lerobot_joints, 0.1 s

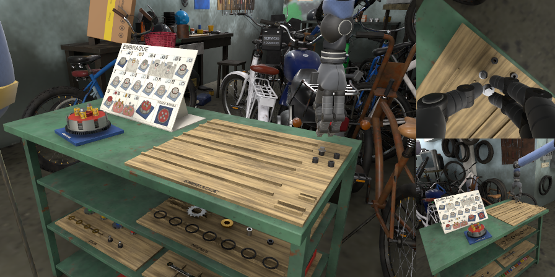R joints 99 63 -122 90 -65 3 -79, 734 -604 97, 1 -1 -100, -96 -27 -1, 9, tips 0 -16 176, 15 16 178, -15 16 178. Torso joints 783. Base. Camera -171 -511 403, 90 24 -37, 25 -97 0
{"j1.pos": 98.6, "j2.pos": 62.9, "j3.pos": -121.9, "j4.pos": 89.8, "j5.pos": -65.3, "j6.pos": 2.8, "j7.pos": -79.2, "grip.pos": 6, "thumb_x.pos": 0.0, "thumb_y.pos": -15.7, "thumb_z.pos": 176.0, "index_x.pos": 15.2, "index_y.pos": 15.5, "index_z.pos": 178.2, "middle_x.pos": -15.2, "middle_y.pos": 15.8, "middle_z.pos": 178.0, "t1.pos": 783.4, "forward.pos": 0.0, "left.pos": 0.0, "turn_left.pos": 0.0}

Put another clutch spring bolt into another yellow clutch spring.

{"j1.pos": 99.9, "j2.pos": 60.1, "j3.pos": -122.1, "j4.pos": 94.2, "j5.pos": -66.2, "j6.pos": 2.3, "j7.pos": -82.0, "grip.pos": 0, "thumb_x.pos": 0.0, "thumb_y.pos": -10.0, "thumb_z.pos": 174.3, "index_x.pos": 15.2, "index_y.pos": 9.6, "index_z.pos": 176.1, "middle_x.pos": -15.2, "middle_y.pos": 10.0, "middle_z.pos": 176.0, "t1.pos": 782.9, "forward.pos": 0.0, "left.pos": 0.0, "turn_left.pos": 0.0}
